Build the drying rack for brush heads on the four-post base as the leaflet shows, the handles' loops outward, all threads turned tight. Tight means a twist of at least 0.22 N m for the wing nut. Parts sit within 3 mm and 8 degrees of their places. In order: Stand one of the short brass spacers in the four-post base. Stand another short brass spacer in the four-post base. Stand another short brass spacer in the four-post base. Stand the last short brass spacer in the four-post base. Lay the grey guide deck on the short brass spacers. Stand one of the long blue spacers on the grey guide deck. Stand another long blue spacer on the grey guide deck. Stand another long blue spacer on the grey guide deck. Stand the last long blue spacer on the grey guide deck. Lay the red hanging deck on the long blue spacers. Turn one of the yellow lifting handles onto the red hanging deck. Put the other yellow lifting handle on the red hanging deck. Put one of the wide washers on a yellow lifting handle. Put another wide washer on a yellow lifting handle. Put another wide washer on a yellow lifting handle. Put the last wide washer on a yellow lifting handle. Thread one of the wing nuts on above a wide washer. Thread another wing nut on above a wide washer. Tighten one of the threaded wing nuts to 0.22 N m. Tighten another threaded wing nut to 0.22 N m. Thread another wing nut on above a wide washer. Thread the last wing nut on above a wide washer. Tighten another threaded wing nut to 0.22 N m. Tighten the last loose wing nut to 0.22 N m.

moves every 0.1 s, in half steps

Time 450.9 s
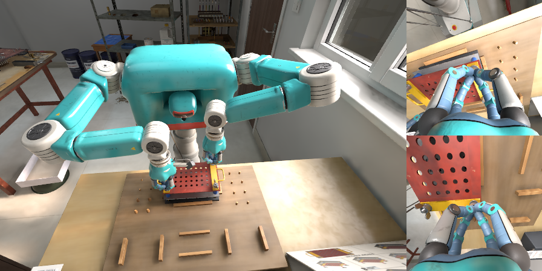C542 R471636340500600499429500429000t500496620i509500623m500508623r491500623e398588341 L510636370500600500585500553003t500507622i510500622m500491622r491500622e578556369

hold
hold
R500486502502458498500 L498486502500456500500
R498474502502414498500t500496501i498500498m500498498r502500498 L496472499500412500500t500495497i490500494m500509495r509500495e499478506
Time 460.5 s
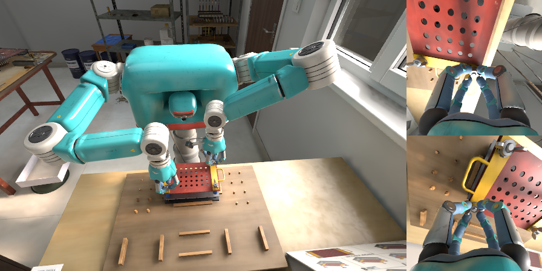C542 R471637341501600500593499463017t500484623i516500623m500515623r484500623e398590342 L510637370500600501418500557018t500516623i515500623m500485623r485500623e571544370

R500498502500612502500 L498498498500612500500e507512497
R498498500500612500500 L498496500500612502500
R498496502500612500500 L498496500500612502500e506510499
R500496502500612500500 L498498500500612500500
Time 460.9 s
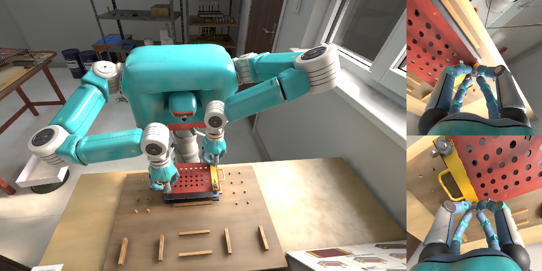C542 R471637340501600501535500406017t500484623i516500623m500515623r485500623e398593342 L510637369500600501486499599018t500516623i515500623m500485623r485500623e573547370

R500498502498612500500e498492498 L498498500500612500500e500506498
R500498502500612500500 L498498502500612500500t500499500
R500496502500612500500i498500499 L500498502500612502500
R500498502500612500500e502508502 L500498502500614502500e504510499
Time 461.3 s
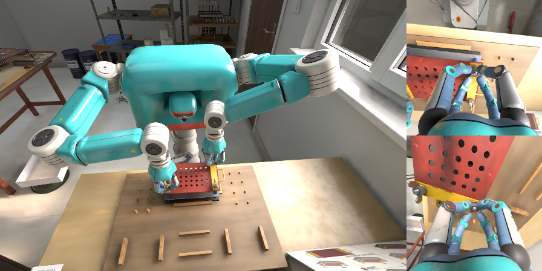C542 R471637341501600500454501411017t500484623i516500623m500515623r485500623e398593342 L509637369499600501564500577018t500516623i515500623m500485623r485500623e574549370

R500498502500612500500 L500498502498612500500t500498500
R500498500500606500500i497500500 L498498502498604500500
R500498500500566500500 L500498500500566500500
R500498502500524502500r500500501
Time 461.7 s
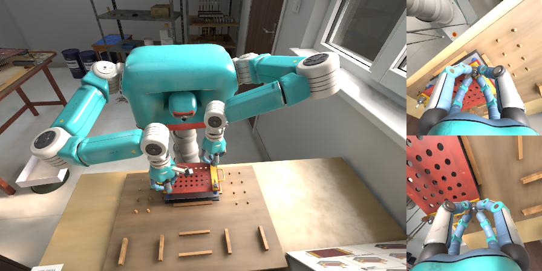C542 R471637340501600501412501453017t500484623i515500623m500515623r485500623e398595342 L509637370500600501596500526017t500515624i515500623m500485623r485500623e575551369

R498496502
Rr501500500
R500496500500492500500 L498496500500492500500t500498499
R500484502500454500500 L498482500500454500500e497484506
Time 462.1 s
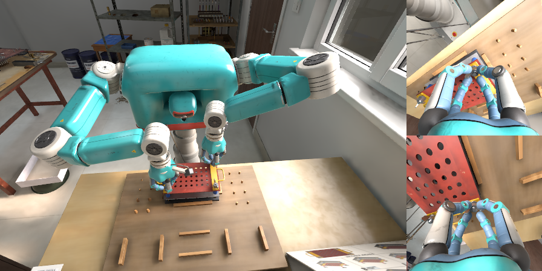C542 R471636340500600501415501448017t500484623i515500624m500515623r485500624e399595342 L509636369500600501594500533017t500515624i515500623m500485623r485500623e575551369

R500472502500412498500i498500499 L500472500500414500500e496470512
R498476502500394498500i500500499 L499478504500394500500
R500490502498390500500i501500500 L499490504500390500500t500501500
R500498502500388500500 L500496502500388500500e492486503
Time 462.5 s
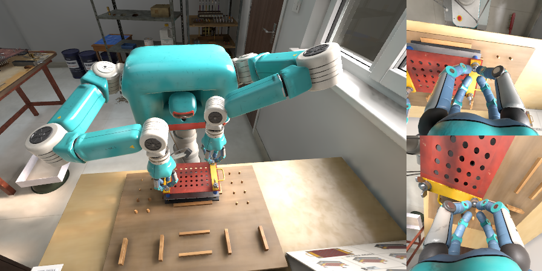C542 R471633341501600500477500403017t500484623i514500623m500515623r485500623e398591342 L509633369500600500543500590016t500514623i515500623m500485623r485500623e574546371

R500498502500388500500 L500498502500388500500
R500496502500390500500i501500500 L500498502500390500500
R500498502500388500500 L500498502500388500500e492486503
R500498500500388500500 L500498502502388500500
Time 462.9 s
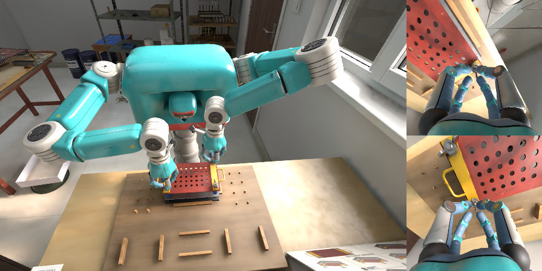C542 R471633341501600500557500418017t500484623i515500623m500515623r485500623e398589341 L509633369500600500462500593017t500515623i515500623m500485623r485500623e572543372

R500498502500390500500 L500498502502390500500e489484505
R500496502500390500500 L500496502500390500500
R500496502500388500500e496488499 L500496502500388500500
R500498502500388500500 L500498502500388498500
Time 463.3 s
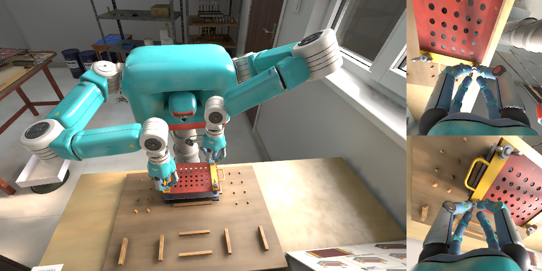C542 R471633341501600500599499487017t500484623i515500623m500515623r485500623e398587341 L509633369500600501406499534017t500515623i515500623m500485623r485500623e570539373

R500498502500390500500 L500498502500390498500e485482504
R500498502502390500500 L500498502500390500500
R500496502500388500500 L500496502500388500500e485480508
R500496500500386498500 L500496502500388500500
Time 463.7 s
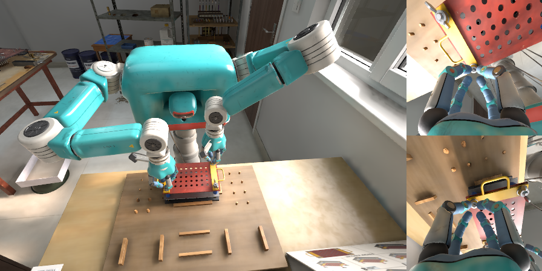C542 R471633341501600500576499565017t500484623i515500623m500515623r485500623e398585341 L509633370500600501411500454017t500515623i515500623m500485623r485500623e567535374

R500498500500388500500 L500498502500388500500
R500498502500390500500 L500498502500388500500e479478507
R502496502500390500500 L500498502500390498500
R500496502500388498500 L498496502500388498500
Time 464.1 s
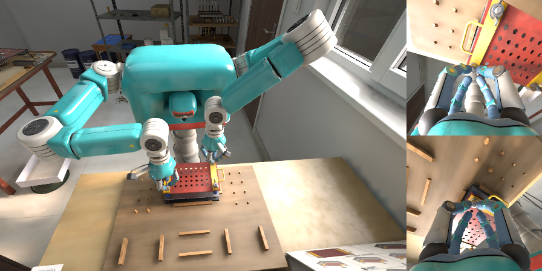C542 R471633340501600500504500600017t500484623i515500623m500515623r485500623e398584341 L509633370500600501475501403017t500515623i515500623m500485623r485500623e563531376

R498498502500388498500e498490500 L498496502500388500500e474476510
R498498502500388500500 L500498500500388500500
R500500502498396500500 L500500502500398500500
R500512502500436500500 L500512502500436500500
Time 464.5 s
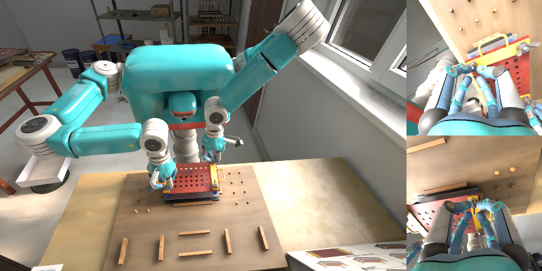C542 R471634341501600500433500574017t500484623i515500623m500515623r485500623e397583341 L509633369500600500549500413017t500515623i515500623m500485623r485500623e558526378

R500522502500484500500 L500522502500484500500
R500516500500542500500 L500516500500542500500
R500506500500588500500 L500504500500588500500e516520488
R502498502500608500500 L502498502500608500500
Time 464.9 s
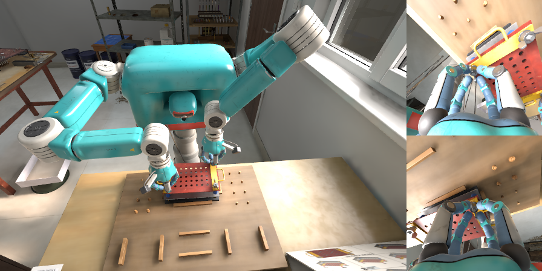C542 R471637340501600501467500594018t500484623i515500623m500515623r485500623e397585341 L509637370500600501512501401017t500515623i516500623m500485623r485500623e557529375

R500498502500610500500t500501500 L500498500498612500500
R498498502500612500500 L500498500498612500500r499500500
R500498502500612502500 L500498500500612502500
R500498502500612502500 L498498498500612502500e519520495
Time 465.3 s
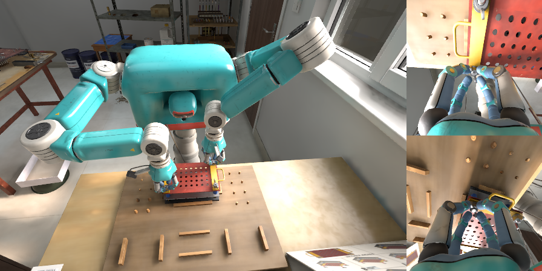C542 R471637341501600500547499588018t500484623i515500623m500515623r485500623e397587341 L510637370500600501434501424017t500515623i515500623m500485623r484500623e563534373

R500498502500612500500 L498498498498612500500
R498498502500612500500 L498496500498612500500
R500498502500612500500 L498496502500612502500r501500500
R500498502500612500500 L498498502500610502500e513516494
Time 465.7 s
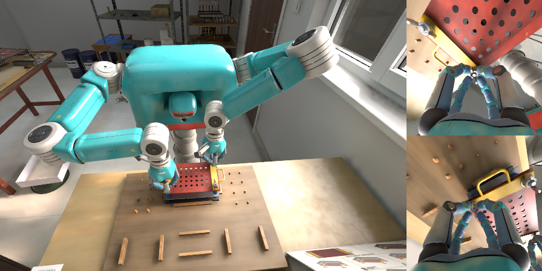C542 R471637341501600500597499524018t500485623i515500623m500515623r485500623e398590342 L510637370500600500400500498017t500515623i515500623m500485623r484500623e567538372

R500498502500612500500 L498498502500612500500
R500498502500612502500t500501499 L498498502500612500500
R500498500500612502500 L500498500500612500500e508514497
R500498500500612500500e502504500 L500498502500612500500
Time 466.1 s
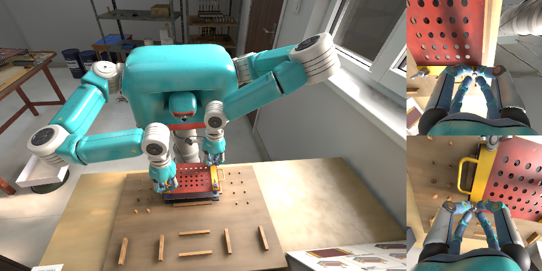C542 R471637341501600500583500444017t500485623i515500623m500515623r485500623e398592342 L509637370500600501432500573017t500515623i515500623m500485623r484500623e569541371

R498498502500612500500 L498496502500612500500
R500498500500612500500 L500498500500610500500
R500498500500610500500 L500498500500610500500r501500499e508512497
R498498502500610500500e500488498 L500498500500612500500
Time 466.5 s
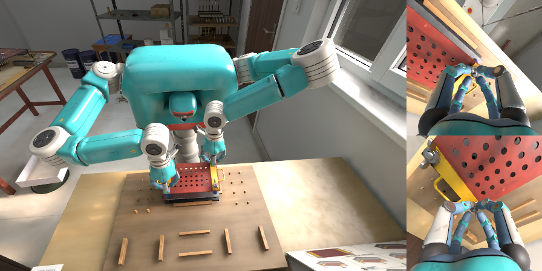C542 R471637341501600501515500401017t500485623i515500623m500515623r485500623e398594342 L509637370500600501508499600017t500515623i515500623m500485623r484500623e570544371

R498498502500612502500t500501500 L500498500500614502500
R500496500500612502500 L500498500500612502500
R500498502500614500500 L498498500498612500500e500506498
R498498502498612500500 L498498500498612500500r501500500
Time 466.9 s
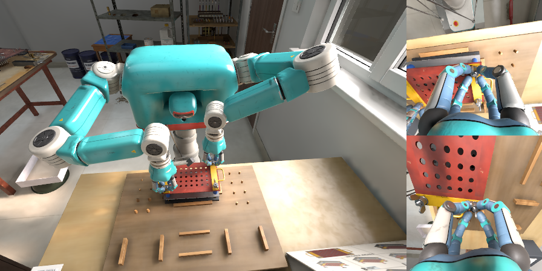C542 R471637341501600500436501423017t500485623i515500623m500515623r485500623e398594342 L510637370500600500579500561017t500515623i515500623m500485623r485500623e572546370

R498498502498602500500 L498496500500604500500
R500498502500566500500 L498496500500564500500
L498498502500522500500
R500498502500504500500
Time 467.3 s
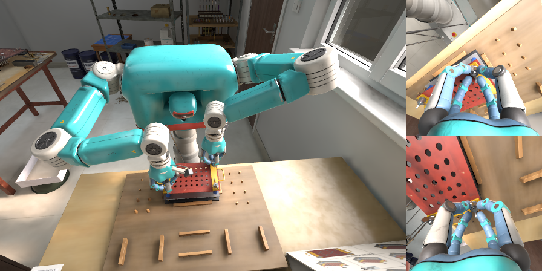C542 R471637341501600500411501453017t500485623i515500623m500515623r485500623e398596343 L509637369500600501597500526017t500515623i516500623m500485623r485500623e573548370

hold
R500496502500492500500 L498494502500492500500
R498482502500454500500m500499500 L498482502500454500500e497482506
R498472502500412500500e495450491 L500472502500412500500e498472512
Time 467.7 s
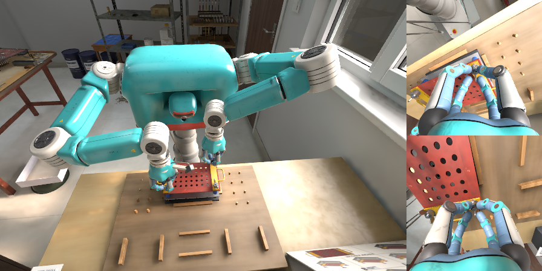C542 R471635341501600500425501434016t500485623i515500623m500515623r485500623e399595342 L509635369500600501588500548017t500515623i515500623m500485623r485500623e573546370

R500478502500394500500t500499500e495448491 L502478502500394500500e496472512
R500490502500390500500e499470496 L502490502500390500500
R500496500500388498500 L500496500500388500500r499500500
R500498500500388498500m500501500 L498498502500388498500
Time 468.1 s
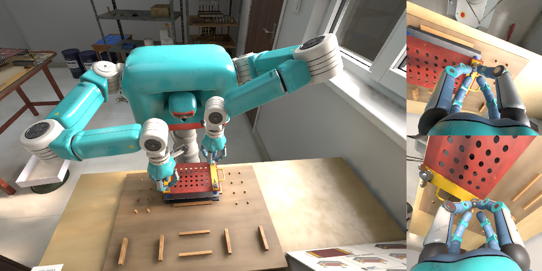C542 R471633340501600500498500400017t500484623i515500623m500515623r485500623e398587341 L509633369500600500524500597017t500515623i515500623m500485623r485500623e572542372

R500498502500388500500 L500498502500390500500e490486503
R500498502500388500500 L500498502500390500500
R500496502500388500500 L500496502500388500500e489482505
R500498502500390500500 L500498502500388500500
